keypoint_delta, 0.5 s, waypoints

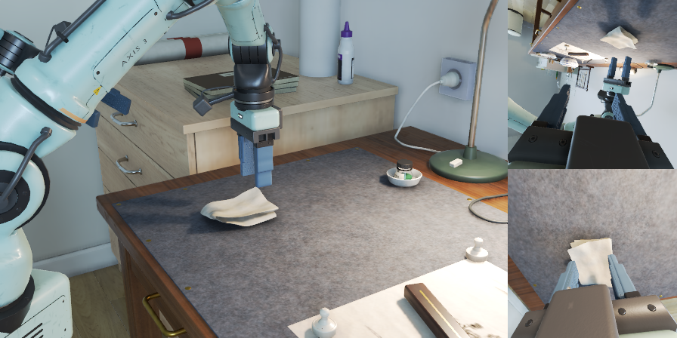R -7 385 947, 0 100 0, 42 0 -91, 50. L -254 270 961, 82 38 -43, 47 0 88, 70. Camera 464, -1 37 93, 100 3 0

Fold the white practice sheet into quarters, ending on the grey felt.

R432526470500500500500500500 L500500500
